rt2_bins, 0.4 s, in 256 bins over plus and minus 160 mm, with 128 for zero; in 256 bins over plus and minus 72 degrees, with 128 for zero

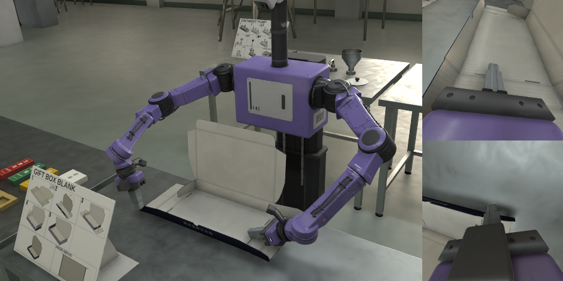R 634 -245 865, 4 32 -95, 31 -90 -29, 0. L 502 154 819, 3 -90 -43, -100 -3 -2, 0. Base. Camera 1508 856 1776, -69 -58 -44, -61 79 -8

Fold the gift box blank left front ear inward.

0 81 113 110 128 130 111 255 128 128 128 128 128 128 255 128 128 128
